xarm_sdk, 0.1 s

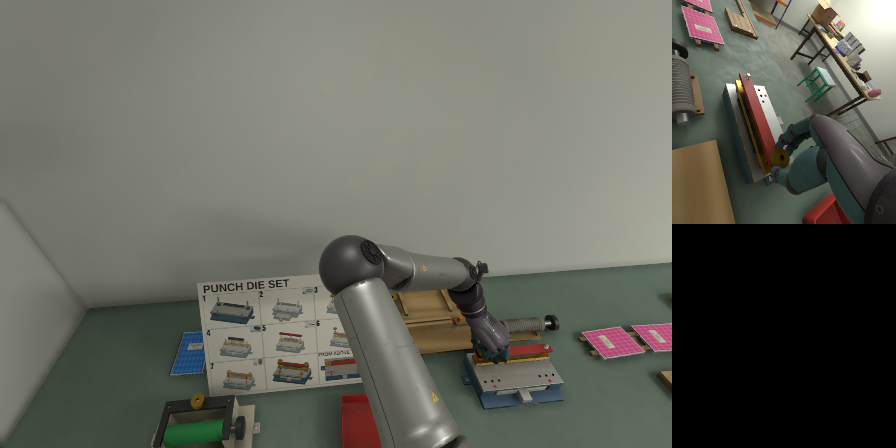R 434 -271 105, 0 -1 -100, -74 -67 0, 22, tips 16 28 124, 25 65 126, 5 64 125, -10 43 56, -22 42 51. Base. Camera 30 144 846, 79 -8 -61, -10 -100 0
arm.set_servo_cartesian([434.1, -270.7, 104.5, 179.9, -0.4, -47.8])
arm.set_gripper_position(192)
arm.move_thumb(15.5, 28.1, 124.1)
arm.move_index(24.9, 65.2, 126.0)
arm.move_middle(5.5, 64.4, 125.1)
arm.move_ring(-9.7, 42.9, 56.0)
arm.move_little(-22.0, 41.7, 51.0)
base.move(0.0, 0.0, 0.0)

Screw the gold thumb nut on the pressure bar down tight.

arm.set_servo_cartesian([435.1, -269.6, 104.0, 180.0, 0.4, -34.8])
arm.set_gripper_position(233)
arm.move_thumb(16.5, 24.1, 124.1)
arm.move_index(24.9, 68.2, 126.0)
arm.move_middle(5.5, 67.4, 125.1)
arm.move_ring(-9.8, 43.1, 56.0)
arm.move_little(-21.5, 41.1, 51.7)
base.move(0.1, 0.0, 0.0)
